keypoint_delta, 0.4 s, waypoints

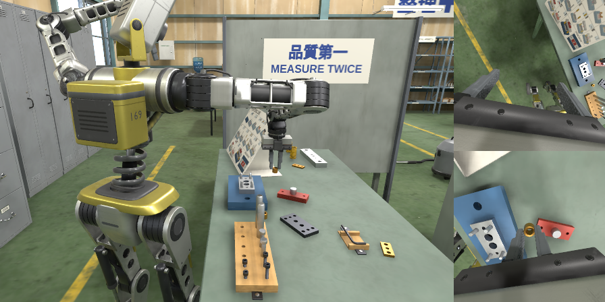R 191 398 1071, 1 100 1, 100 -1 -2, 20. L -337 -11 1271, 19 96 22, 78 0 -63, 110. Base. Camera 509, 0 30 95, 100 0 0

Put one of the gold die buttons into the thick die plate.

R425507471519500498478500499 L500500500 B500500500
